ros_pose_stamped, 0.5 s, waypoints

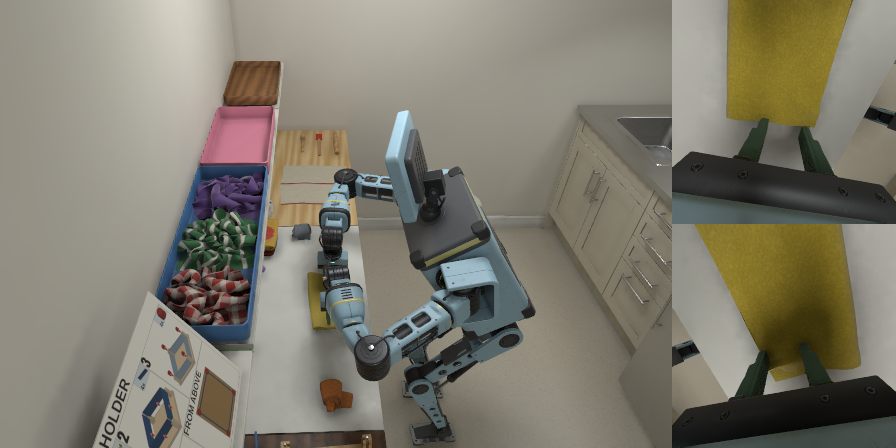R 445 -92 26, -2 1 -100, 100 -6 -2, 43. L 441 123 42, 0 -1 -100, -100 -4 0, 43. Base. Camera 518 1239 1348, -5 -78 -62, -100 5 2
right_pose: {position: {x: 0.4449, y: -0.0923, z: 0.0263}, orientation: {x: -0.727, y: -0.687, z: 0.003, w: 0.009}}
right_gripper: {position: 0.0429}
left_pose: {position: {x: 0.4413, y: 0.1233, z: 0.0422}, orientation: {x: 0.721, y: -0.693, z: 0.001, w: 0.003}}
left_gripper: {position: 0.0429}
base: {forward: 0.0000, left: 0.0000, turn_left: 0.000}

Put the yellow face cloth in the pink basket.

right_pose: {position: {x: 0.4448, y: -0.0923, z: 0.0262}, orientation: {x: -0.726, y: -0.687, z: 0.003, w: 0.009}}
left_pose: {position: {x: 0.4327, y: 0.1089, z: 0.0314}, orientation: {x: 0.732, y: -0.682, z: 0.001, w: 0.003}}
base: {forward: -0.0001, left: 0.0001, turn_left: 0.000}
